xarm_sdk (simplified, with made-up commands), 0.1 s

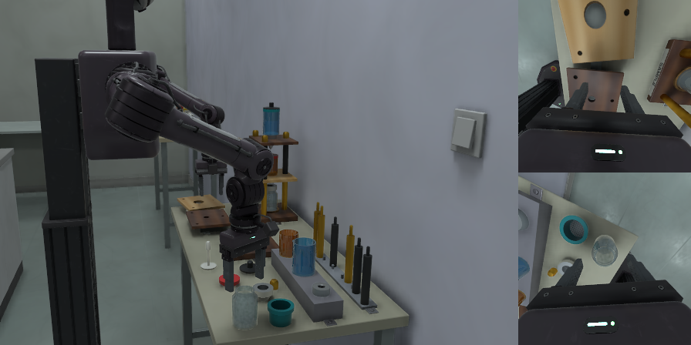R 294 -382 111, 0 0 -100, -86 -50 0, 83. L 342 345 113, 0 0 -100, 100 1 0, 61. Base. Camera 56 -1367 602, 26 94 -23, 97 -26 1
right.set_servo_cartesian([294.2, -382.0, 111.2, 179.9, -0.2, -59.9])
right.set_gripper_position(641)
left.set_servo_cartesian([341.7, 345.5, 112.6, -180.0, -0.2, 90.6])
left.set_gripper_position(468)
base.move(0.0, 0.0, 0.0)

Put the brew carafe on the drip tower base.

right.set_servo_cartesian([294.2, -382.5, 95.7, 179.9, -0.2, -59.8])
left.set_servo_cartesian([341.8, 345.5, 112.7, -180.0, -0.2, 90.6])
base.move(-0.2, -0.1, 0.0)
